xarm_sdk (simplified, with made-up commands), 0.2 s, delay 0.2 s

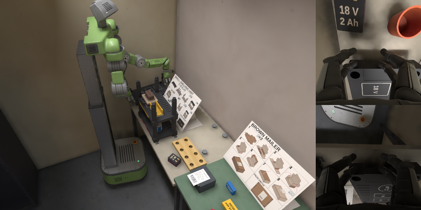R 167 189 766, 29 6 -96, -23 97 -1, 54, tips 19 -35 146, 18 35 146, -18 33 146, -18 -37 147. L 558 381 781, 2 0 -100, 23 -97 0, 55, tips 18 36 147, 18 -35 147, -18 -37 147, -18 34 147. Base. Camera 99 -1495 2022, 15 77 -62, 98 -21 -3
right.set_servo_cartesian([166.9, 188.8, 765.7, -179.3, 17.0, -166.2])
right.set_gripper_position(366)
right.move_thumb(18.5, -35.2, 146.5)
right.move_index(18.4, 35.1, 146.1)
right.move_middle(-18.4, 33.4, 146.4)
right.move_ring(-18.4, -36.6, 146.6)
left.set_servo_cartesian([557.5, 381.3, 781.3, 179.9, -1.0, 13.2])
left.set_gripper_position(370)
left.move_thumb(18.3, 35.7, 146.8)
left.move_index(18.4, -35.2, 146.7)
left.move_middle(-18.4, -36.8, 146.7)
left.move_ring(-18.4, 33.9, 146.7)
base.move(0.0, 0.0, 0.0)

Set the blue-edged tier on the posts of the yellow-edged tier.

right.set_servo_cartesian([177.1, 189.2, 773.0, -179.7, 18.1, -166.0])
right.move_thumb(18.5, -34.6, 146.5)
right.move_index(18.4, 34.9, 146.2)
right.move_middle(-18.4, 40.2, 147.5)
right.move_ring(-18.4, -34.0, 146.5)
left.set_servo_cartesian([549.0, 379.4, 779.3, 179.9, 0.2, 13.6])
left.set_gripper_position(375)
left.move_thumb(18.3, 35.6, 146.8)
left.move_index(18.4, -35.6, 146.7)
left.move_middle(-18.4, -33.1, 146.6)
left.move_ring(-18.4, 38.7, 146.7)
